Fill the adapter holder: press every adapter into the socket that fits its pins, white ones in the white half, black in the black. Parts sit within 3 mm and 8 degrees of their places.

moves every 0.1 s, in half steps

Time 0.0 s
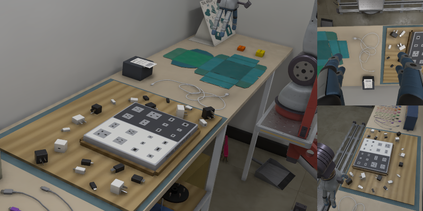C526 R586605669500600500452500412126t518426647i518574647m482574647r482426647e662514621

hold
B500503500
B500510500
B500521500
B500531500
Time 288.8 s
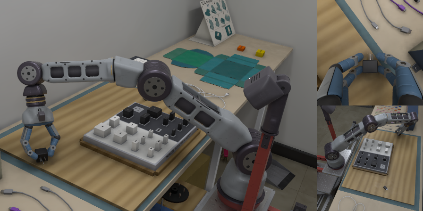C526 R432679518519591464411501455029t518477646i518523646m482525647r482475647e515619542

R514434517507496502500
R534420537512492507500m500495499
R551424557517488510500m500495499r500505499
R568434574522486513500m500494499
R574454585526484514500
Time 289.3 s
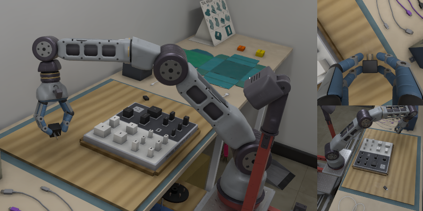C526 R442661530514596477415500448029t518477646i518523646m482524647r482476647e528602544

R582466591527480516500r500506499
R583478593527480518500
R585486594528482520500m500494498r500507499
R585492594528482520500m500493498
R584498597526480520500
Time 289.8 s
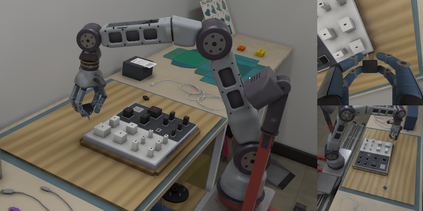C526 R464655556498600502425500434029t518477646i518523646m482524647r482476647e559580548

R584502597524480523500r500507498
R584506599524482523500r500508498
R584510599522482523500m500493498
R584514597522482523500
R584518597521482526500m500492498r500509497
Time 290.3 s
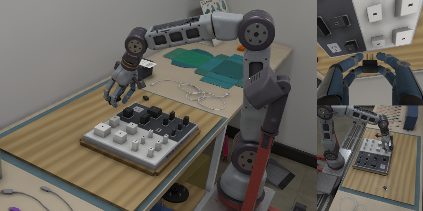C526 R486657584475595520438500421029t518477646i518523646m482524647r482476647e589571548

R579524594519482526500
R573528589518484524500
R561528573515486519500
R547528556510490514500r500509497
R528526538506494509500m500491497
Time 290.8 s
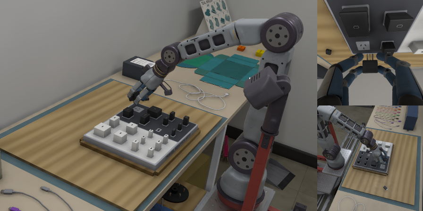C526 R503664605453584527450500413029t518477646i518523646m482524647r482476647e605570544

R516522523505496505500
R509514510r500510497
R503508503
Rm500490497
hold
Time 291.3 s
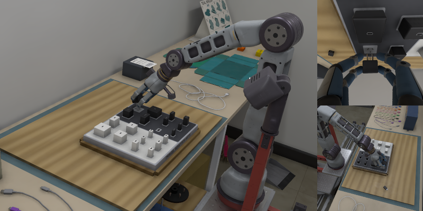C526 R505668608450582528452501412029t518477646i518523646m482524647r482476646e604570544

Rr500510498
hold
Rr500511498
Rm500489497
hold
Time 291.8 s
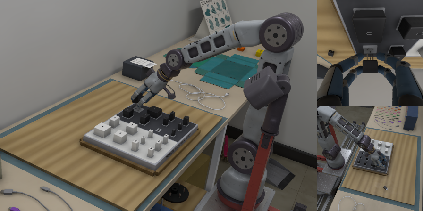C526 R505668608451582528452501412029t518477646i518523646m482524647r482476647e604570544

hold
R498506500500500502500
R494514501500502502500r500512496
R493518504
R493516504m500488497
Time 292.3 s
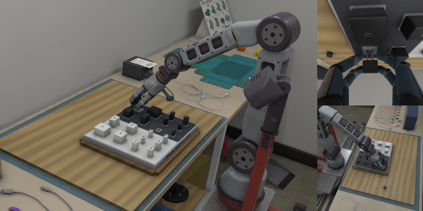C526 R504670608450582528451500413029t518477646i518523646m482524647r482477647e602570545

R497510503
R500506500
R503500497494500491500
R507496494487500481500m500487497
R507494496485500473500
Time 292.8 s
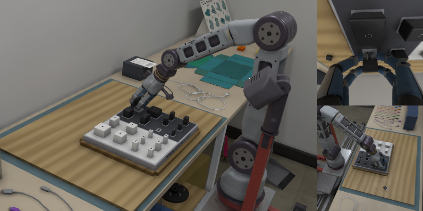C526 R505671608458588523451500413029t518477646i518523646m482524647r482477647e600570547

R507494496484500469500r500512496
R505496497482500467500
R507496496482500467500m500487496
R505496497481500465500m500486496
R505498497482500467500r500513496
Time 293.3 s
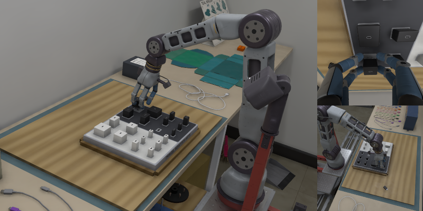C526 R507670607486599508451500413029t518477646i518523646m482524647r482477646e590571553

R504500499487500481500
hold
R502500500500500498500
hold
Rm500485495
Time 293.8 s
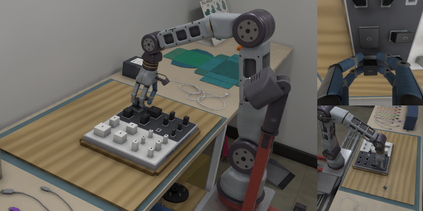C526 R508670606492600505451500413029t518477646i518523646m482524647r482477646e586572556

hold
hold
R502508500m500495499r500504499
R501514498t500504499i500494499m500492498r500507498
R501518498t500509497i500487496m500485496r500514496
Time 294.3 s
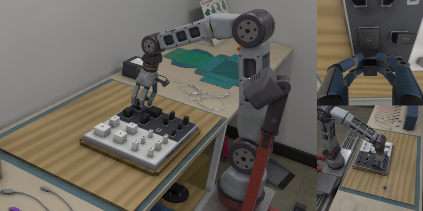C526 R508671606492600505451500413025t518479646i518520646m482524647r482476646e586572556

R500518500t500514495i500480492m500478492r500522492
R500518500i500484494
R500520500t500504499i500494498m500481494r500519494
R502520500t500490504i500515506m500497500r500503501
R502520500m500497501r500504501
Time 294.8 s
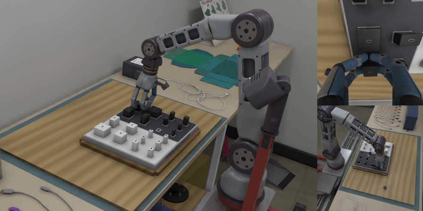C526 R508674606491599505451500413010t518485644i518511644m482524646r482476646e585572556

Rm500496501
Rt500494502i500508502m500497501r500503501
R500504500t500493500i500508500m500501500r500500501
R500500500t500491500i500509500m500505500r500495500
R500500500t500492500i500508500m500507500r500494500
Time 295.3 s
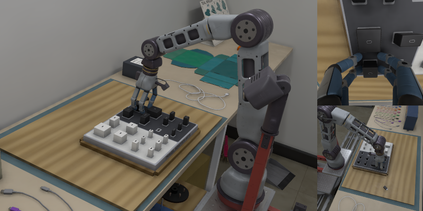C526 R508675606492600505451500413038t518473646i518526646m482526647r482474647e585572556

Rr500493499
Rr500497499
Rm500501499
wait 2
R500488500
R500472502500502500500
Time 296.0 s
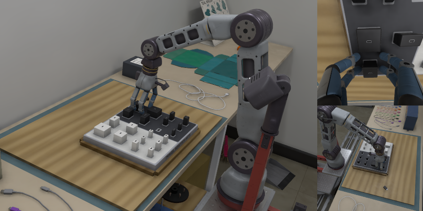C526 R508674606492600505451500413044t518470647i518530646m482531646r482470646e585572556

R502454516503506505500
R504444534508512515500t500502500i500499500m500499500r500501500
R509452564517524527500t500504500i500497500m500496500r500504500
R512472590527536535500t500506499i500492499m500493499r500507499
R513494604534542537500t500501500i500499500m500500501r500501500
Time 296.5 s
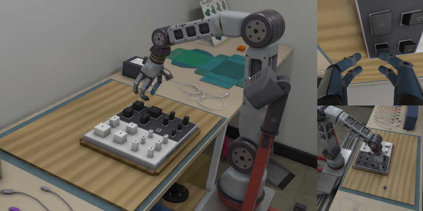C526 R509663620477595519437500423038t518473647i518527646m482528646r482473646e593571552

R513506602536542537500t500503500i500498500m500498500r500502500
R510512582532534529500t500502500i500497500m500497500r500503500
R506514558526524520500t500512496i500483495m500483495r500516495
R503516547522520515500t500501500i500500501m500499500r500500501
R505518544520520514500t500501500i500499500m500499500r500501500
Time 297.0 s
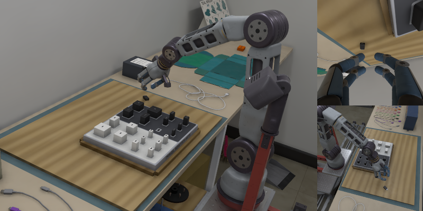C526 R511665641466579551417500444019t518481644i518516644m482518644r482483644e594571553

R503520536517516510500t500495502i500507502m500506502r500494502
R503522530515514509500m500503501r500497501
R502522526512512507500m500502501
R502522524512510505500
R502524518509508504500
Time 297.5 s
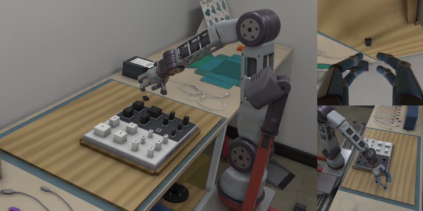C526 R512670650467569565411500455031t518477646i518523646m482524646r482476646e589572558

R500522510507506504500
R499514504
R499506502
hold
hold
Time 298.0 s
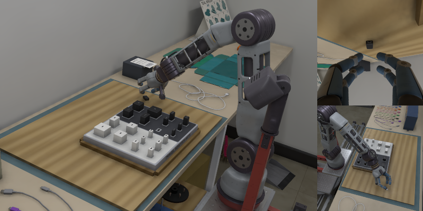C526 R512673651467566568410500457031t518477646i518523646m482524646r482476647e587573560

hold
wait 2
R500516500500498498500t500502500i500498500m500497500r500503500
R500530500m500497499r500504499
R500538500t500508498i500489497m500488497r500512497
R500536500t500501500i500499500m500498500r500501500
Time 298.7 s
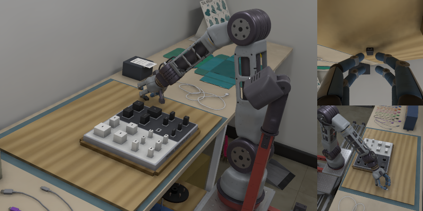C526 R512679652467566567410500456021t518481646i518518645m482518645r482483645e584573562

R500526500t500504499i500495499m500495499r500505499
R500514500t500498501i500504502m500504502r500496502
Rr500497501
hold
Rt500497501
Rt500501501i500499501m500496500r500504500
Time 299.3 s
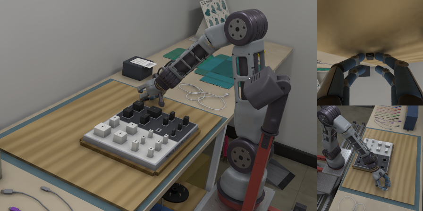C526 R512682652467566567410500456021t518481646i518518646m482520647r482480646e582574564

Rt500503501i500497501m500495500
hold
Rt500510496i500487495m500486494r500513495
Rt500519492i500474488m500474488r500525488
Ri500473488m500476488r500524489
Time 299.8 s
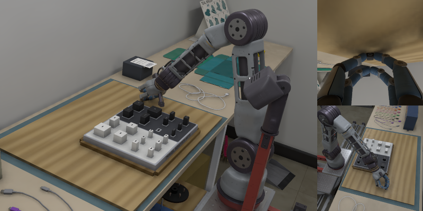C526 R512682651467566567410500456014t518486646i518516646m482505642r482494642e582574564

Rt500510497i500483494m500493498r500507498
Rt500503499i500492498m500502502r500498502
Rt500501500i500496500m500506503r500495503
Ri500497499m500506502r500494502
Rt500501500i500498500m500505502
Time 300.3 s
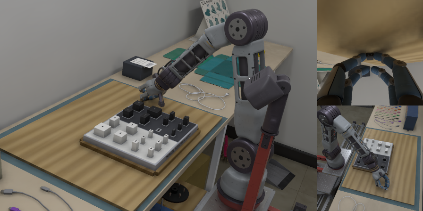C526 R512682651467566567410500456016t518484647i518516646m482510645r482489645e582574564

R500496500i500499500m500504501r500496501
R500486500t500501500
R500470498498504499500r500498501
R501456494496508499500
R500448490496512499500r500499500
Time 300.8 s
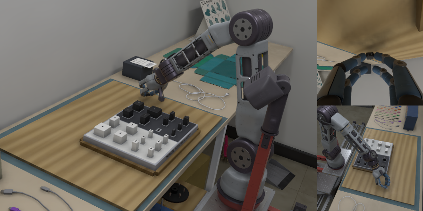C526 R512675651470568567408500460017t518484647i518516647m482513646r482486646e585573561

R502448481493520498500
R503452470486532495500
R505454462482538494500
R506460451476548496500t500502499i500497499r500501500
R509464438471564499500
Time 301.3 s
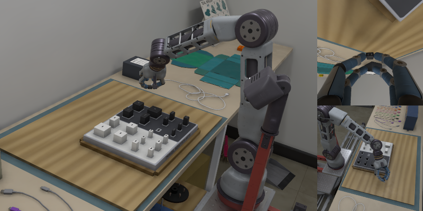C526 R515663640496579561400499494017t518484647i518516647m482513646r482486646e588572555

R511472427467574502500m500499500
R514478424467576506500i500496499
R518486423467578510500t500503499i500495498m500498499r500502499
R520492421468580514500
R521496419470580520500
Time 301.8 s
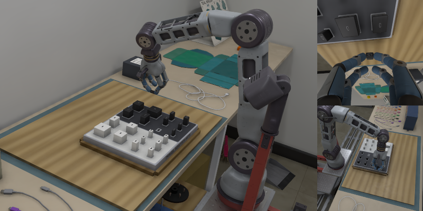C526 R519659618520594528420499560016t518484647i518516646m482511645r482488645e585572555

R521498419473580525500i500496499m500499500
R523504416478580528500t500504499i500495499m500499500r500501500
R522508414482582529500m500498500r500502500
R521510410487580532500
R519512409492580533500t500503499m500500501r500501500
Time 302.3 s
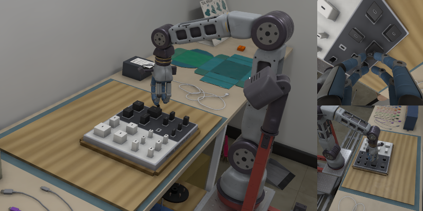C526 R524660593502600503482498598016t518484647i518516647m482510645r482490645e599570547

R519514409496578534500t500502499i500496499m500501501r500498501
R515520412502574533500i500497499m500502501
R511522421505564530500m500502500r500497501
R507522436506552523500t500502499i500498499m500502500
R504520456504536516500m500502500r500498500
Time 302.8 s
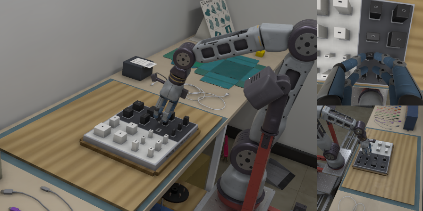C526 R527666573479597512540497592016t518484647i518516647m482512646r482487646e623572537

R501518471502522510500t500501500
R500514484501512506500t500502500i500497499
R501508494500506502500t500503499i500495498m500498499r500502499
R502504500m500497499r500503499
hold
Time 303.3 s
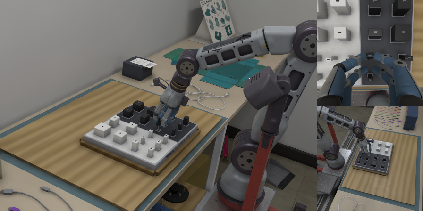C526 R527668570477596515547498588016t518484647i518516646m482511645r482488645e626572538

Ri500496499m500499500r500501500
hold
hold
R498508500498502500500
R498514500499504502500
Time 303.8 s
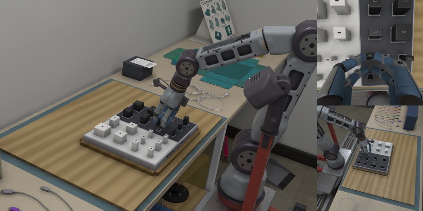C526 R527669570477596514548499588016t518484647i518516646m482511645r482488645e625572538

R499516502499504502500
R499514502
R498512500m500501500
R500506500r500499500
R503502497
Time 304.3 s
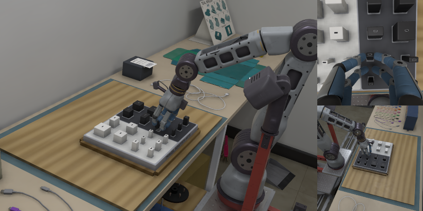C526 R526672571476596514549499587016t518484646i518516646m482511645r482488645e624572538

R507500496
R509500496i500495499m500499500r500501500
R507502496t500503499i500494498m500498499r500502499
R507502496498500500500t500504499
R507500496
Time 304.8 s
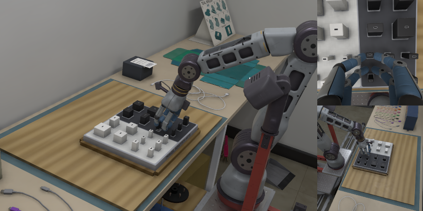C526 R528672570476596514549500587015t518484646i518516646m482510645r482489645e626572538

Rm500499500r500501500
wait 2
Rt500503499i500496499m500501501r500499501
hold
Rt500502500i500497500m500502501r500498501
hold
Ri500498499m500502500r500498500
Rt500503499i500496499m500500499r500500499
R500502500t500509496i500488495m500492496r500508496
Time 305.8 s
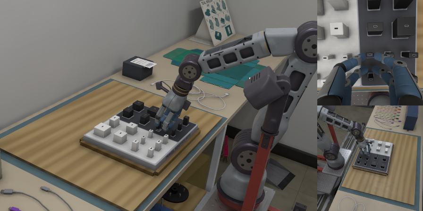C526 R529672569476596513549500587016t518484647i518516647m482511645r482488645e627573538

Rt500515493i500478491m500483492r500518492
Rt500513494i500481492m500486494r500514494
R500502500t500512495m500491496r500509496
Rr500508497
R500504500t500513495i500479492m500489496r500510496
R502506500t500516493i500476489m500486493r500514493
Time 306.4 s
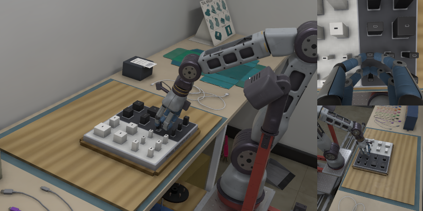C526 R529672569475596514549500587014t518486646i518515646m482505643r482494643e627573538

R502506500t500518492i500472487m500483491r500517491
R502508500t500521490i500469484m500480488r500521488
R500508500500500498500t500523488i500466481m500477486r500524486
R501508498t500526486i500463478m500474483r500526483
R501510498
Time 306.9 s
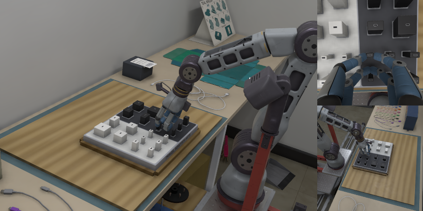C526 R529673569476596514549500587012t518486646i518515646m482505643r482495643e627573538

Rt500525487
R500506500
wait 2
Rt500513495i500480492m500486493r500514493
R500502500t500501500i500499500m500499500r500501500
Rt500499500i500501500m500501500r500499500
R500500500
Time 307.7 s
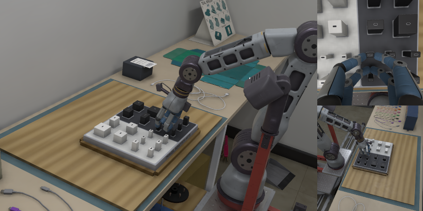C526 R529673569476596514549500587016t519485646i518517646m482507644r482493644e627573538

R498488500t500499499m500500499r500500499
R498476500497500495500t500499500i500500501m500504503r500496503
R497468503489500480500t500504499i500494498m500500501r500500501
R493470504481500465500t500514495i500479491m500486494r500514494
R492482502482500469500t500523489i500467482m500471483r500529483
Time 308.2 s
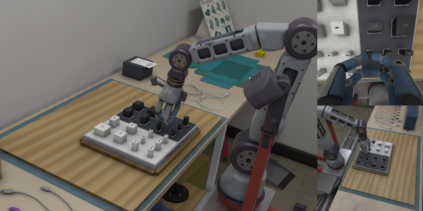C526 R529667569492600504549500587000t519492643i518506643m482505644r482494644e620571539

R496494501489500482500t500498502i500502502m500502502r500498502
R500498502t500496504i500505505m500501503r500499503
Rt500498504i500504505
Rt500502501i500499502m500497501r500503501
Rt500505500i500496500r500504500
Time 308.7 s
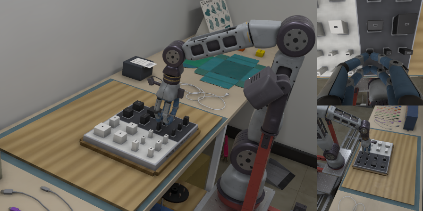C526 R529666569497600501549500587001t519491647i518508647m482507647r482493647e614571541

Rt500505499m500498499r500502499
Rt500509497i500488495m500487494r500513494
R500506500t500517491i500476486m500474485r500526485
R500510500t500519489i500473483m500471482r500529482
R500514500t500512494i500482491m500480490r500519490
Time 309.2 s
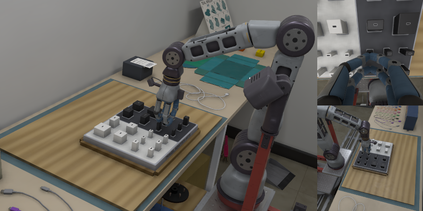C526 R529668569497600501549500587000t519495646i518505646m482505646r482495646e614570541

R500514500t500503498i500493497m500491496r500508496
R500512500t500500499i500498499m500496498r500504498
R500514500t500505497i500491496m500489495r500511495
R500518500t500516491i500478487m500475485r500525485
R500520498t500524485i500466477m500464474r500536474
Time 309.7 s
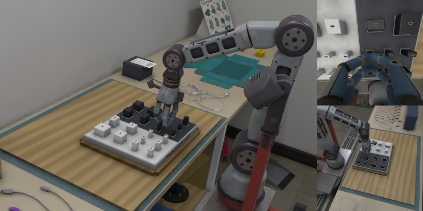C526 R529669569496600502549500587000t518495645i518505645m482505646r482495646e613570541

R501520498t500524486i500466477m500464474r500536474
hold
Rm500464475r500536475
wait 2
R502512500
R502506500
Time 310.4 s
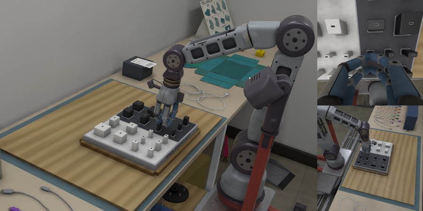C526 R528669569496600502549500587000t518495644i518505644m482504646r482495646e614570541

R502500500
R502494500
R500482500
R500466500i500466477
R498440500
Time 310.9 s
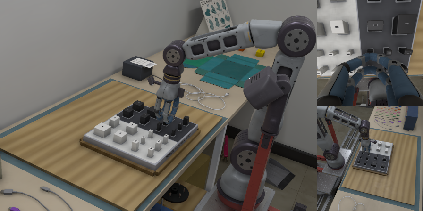C526 R529664569497600502549500587000t518495645i518505645m482504646r482495646e615571540

R500416498m500465475
R499406496500500502500t500514492i500477486m500476484r500525485
R498412492503500503500t500505498i500491496m500490495r500511495
R495434489503500503500t500493501i500507501m500507500r500493500
R495460489503500503500t500488502i500513502m500513501r500488501
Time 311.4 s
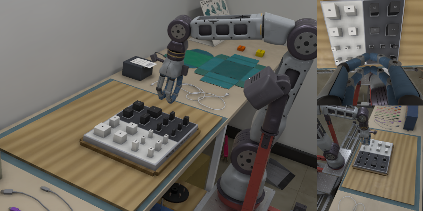C526 R528643567494600503549500587000t518492646i518507645m482507646r482493646e622572539

R496482491501500504500t500486501i500516502m500515501r500485501
R497494495t500486501i500515501m500515501r500485501
R498500499500500502500t500488500i500513500m500513500r500487500
R500500500t500489500i500512500m500512500r500488500
Rt500489500i500512500m500512500r500488500
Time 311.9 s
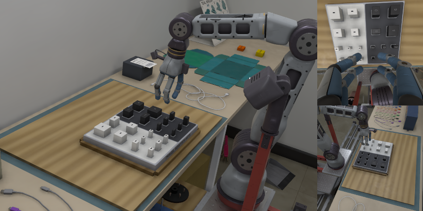C526 R528641566492600504549500587040t518471647i518528647m482528647r482473647e623572539

R500500500t500490500i500512500m500511500r500488500
Rt500492500m500509500
hold
hold
hold
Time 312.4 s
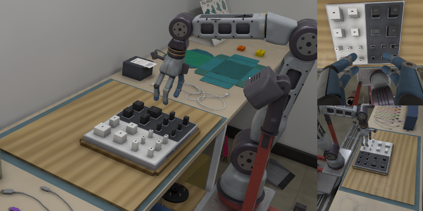C526 R528641566492600504549500587060t518462647i518537647m482538647r482463647e623572539

hold
hold
hold
hold
hold
